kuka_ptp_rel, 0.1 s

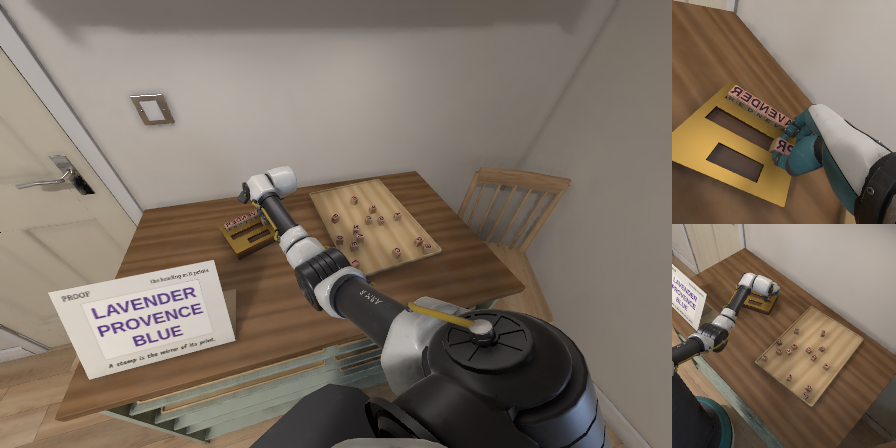R joints 51 7 53 11 -65 -2, 693 -277 899, 1 8 -100, 100 -2 0, 9, tips 15 30 124, 15 64 125, 7 45 62, -10 43 56, -22 42 51. Torso joints 364. Base. Head -40 42. Camera 70 -57 1470, 55 -47 -69, -64 -77 2

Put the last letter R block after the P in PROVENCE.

GRIP(0.0)
SET_thumb({thumb_x -1.5, thumb_y -11.6, thumb_z 3.2})
SET_index({index_x -1.8, index_y 11.5, index_z 3.6})
